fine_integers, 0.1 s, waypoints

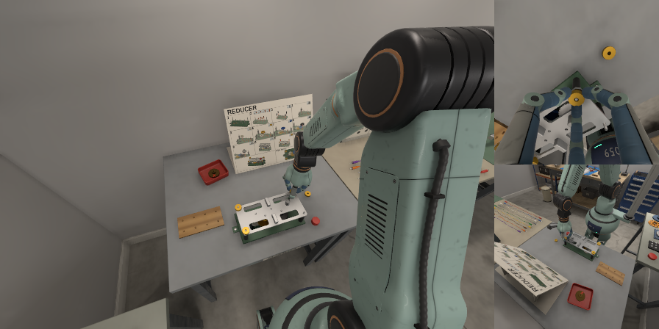R 417 -50 84, 0 0 -100, -87 -49 0, 20, tips 0 -18 147, 16 9 146, -15 9 147. Base. Camera 46 197 715, 65 -11 -76, -17 -99 0
41688,-4985,8437,-27115,15842,84,1966,0,-1773,14681,1556,914,14616,-1537,878,14674,0,0,0

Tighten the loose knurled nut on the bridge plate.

41702,-4912,8558,-24935,19105,72,515,0,-1656,14570,1398,874,14514,-1367,719,14559,14,-1,0
